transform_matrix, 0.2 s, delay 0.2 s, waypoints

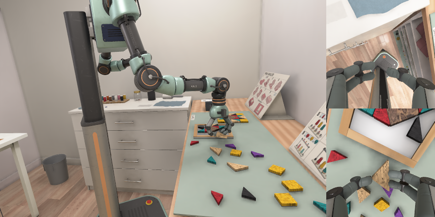R 437 -320 46, 0 0 -100, 100 -3 0, 31, tips 0 -25 130, 12 23 131, -12 23 131. L 288 315 211, 1 0 -100, 58 -81 1, 22, tips 0 20 130, 12 -19 131, -12 -19 130. Base. Camera -45 -1009 390, 29 93 -24, 94 -32 -8
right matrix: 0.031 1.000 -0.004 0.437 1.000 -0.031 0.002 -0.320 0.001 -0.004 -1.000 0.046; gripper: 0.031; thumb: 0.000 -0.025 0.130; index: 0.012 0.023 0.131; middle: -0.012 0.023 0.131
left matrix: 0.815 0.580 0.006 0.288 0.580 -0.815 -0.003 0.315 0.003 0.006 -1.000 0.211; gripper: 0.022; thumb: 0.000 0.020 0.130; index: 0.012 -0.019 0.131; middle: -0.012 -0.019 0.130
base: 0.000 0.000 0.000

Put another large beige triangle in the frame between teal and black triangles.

right matrix: 0.311 0.951 -0.002 0.500 0.951 -0.311 0.000 -0.257 -0.001 -0.002 -1.000 0.046; gripper: 0.016; thumb: 0.000 -0.020 0.127; index: 0.012 0.018 0.129; middle: -0.012 0.018 0.129
left matrix: 0.815 0.580 0.006 0.288 0.580 -0.815 -0.004 0.315 0.003 0.007 -1.000 0.211; index: 0.012 -0.018 0.131; middle: -0.012 -0.018 0.130
base: 0.000 0.000 0.001
